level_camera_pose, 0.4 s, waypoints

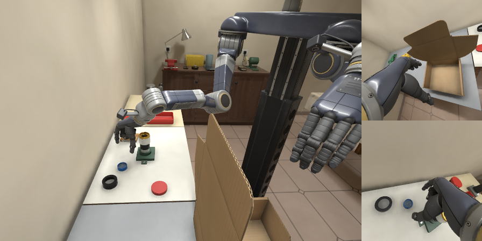R -196 438 594, -12 98 -15, -78 0 63, 50, tips 14 2 124, 15 92 125, 7 43 74, -10 40 66, -22 39 59. L 260 198 288, 0 100 0, 79 0 61, 96, tips 15 12 123, 21 -106 124, 4 -106 125, -13 -107 122, -28 -104 102. Base. Camera 1342, 2 47 88, 100 -5 0
R451610398488598485422500563050t500500500i500500500m500500500r500500500l500500500 L565549322500600500579500561096t500500500i500500500m500500500r500500500l500500500 B500500500

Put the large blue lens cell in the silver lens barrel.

R449626396487598483422501563050t500499500i501500500m500501500
